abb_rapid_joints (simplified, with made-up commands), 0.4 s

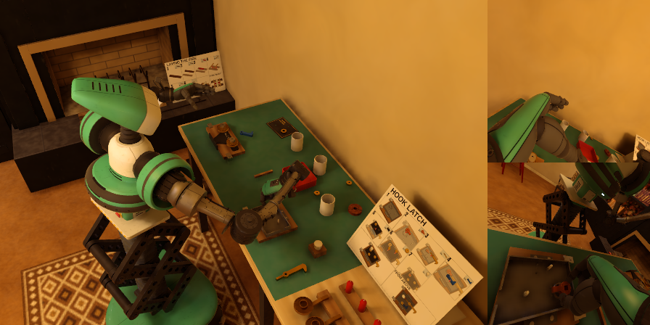R joints 50 65 -41 88 106 -106 -107, 410 -348 56, -1 0 -100, -61 79 0, 11, tips 15 29 124, 15 64 125, 6 45 63, -10 42 56, -22 41 51. L joints 17 28 7 137 63 -56 59, 469 114 322, 23 -94 -24, -96 -17 -23, 96, tips 15 12 123, 21 -106 124, 4 -106 125, -13 -107 122, -28 -104 102. Torso joints 231. Base. Camera -453 -1177 1389, 49 55 -68, 73 -68 -3
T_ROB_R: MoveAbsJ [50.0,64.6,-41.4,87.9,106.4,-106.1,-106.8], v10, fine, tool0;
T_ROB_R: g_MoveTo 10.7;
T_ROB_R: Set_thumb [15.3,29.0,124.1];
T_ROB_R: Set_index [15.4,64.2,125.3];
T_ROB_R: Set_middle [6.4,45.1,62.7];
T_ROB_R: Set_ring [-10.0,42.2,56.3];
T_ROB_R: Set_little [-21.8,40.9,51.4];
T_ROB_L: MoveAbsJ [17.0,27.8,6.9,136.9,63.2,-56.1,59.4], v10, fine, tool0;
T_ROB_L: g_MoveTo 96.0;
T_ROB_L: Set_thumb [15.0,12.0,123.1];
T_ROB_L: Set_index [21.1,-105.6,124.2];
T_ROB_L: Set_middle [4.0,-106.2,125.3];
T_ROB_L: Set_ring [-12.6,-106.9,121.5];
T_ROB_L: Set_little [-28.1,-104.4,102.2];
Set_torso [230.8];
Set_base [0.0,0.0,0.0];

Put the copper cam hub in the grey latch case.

T_ROB_R: MoveAbsJ [49.2,64.1,-41.8,87.3,105.6,-105.2,-107.8], v30, fine, tool0;
T_ROB_R: g_MoveTo 0.0;
T_ROB_R: Set_thumb [16.0,43.6,120.1];
T_ROB_R: Set_index [17.4,50.3,121.2];
T_ROB_R: Set_middle [6.3,44.7,63.0];
T_ROB_R: Set_ring [-10.2,41.6,56.5];
T_ROB_R: Set_little [-21.4,40.9,51.3];
